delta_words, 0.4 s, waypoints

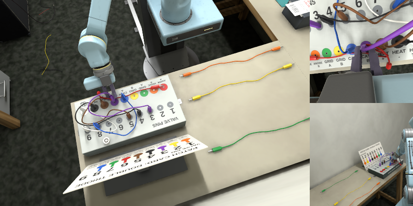R -199 674 346, 18 81 -55, -95 1 -30, 13. Camera 780, -6 91 42, 100 7 0

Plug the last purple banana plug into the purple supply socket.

R left 1 down 9 away 2 close 13
